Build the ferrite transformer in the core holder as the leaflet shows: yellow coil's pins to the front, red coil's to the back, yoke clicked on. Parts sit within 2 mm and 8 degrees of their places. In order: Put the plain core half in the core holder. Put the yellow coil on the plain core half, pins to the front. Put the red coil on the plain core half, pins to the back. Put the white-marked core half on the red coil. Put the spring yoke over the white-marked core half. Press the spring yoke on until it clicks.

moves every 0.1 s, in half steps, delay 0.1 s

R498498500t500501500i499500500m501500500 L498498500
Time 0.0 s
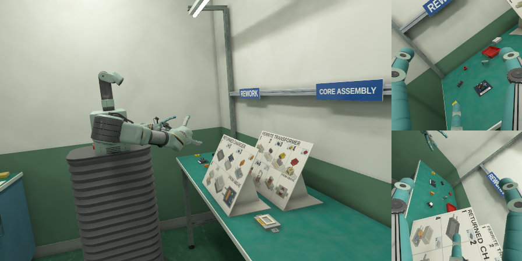C508 R484548554516507598593464488142t500418647i571541647m429541647e426522451 L455560698600507501500505400142t500582647i571459647m429459647e345603696

R498500500494498489500t500509500i492496500m508496500
R498502500482496471500t500512500i490494500m510494500
R498504502468490446500t500511500i491494500m509494500
R498508502456482429500t500508499i491495499m509495499
R500510502448474417500t500506500i491495500m509495500
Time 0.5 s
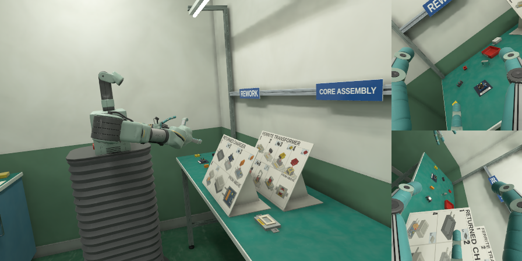C508 R484549554515515598585447495123t500431647i560535647m440535647e426521451 L456560698600507501500505400142t500582647i571459647m429459647e345603696

R502512500445468413500t500505500i491495500m509495500
R502510500447462411500t500506500i490494500m510494500
R500510500449456413500t500507500i490494500m510494500
R500512502450450415500t500508500i496498500m504498500e535518507
R500512502450446417500t500508500i496498500m504498500e545538509
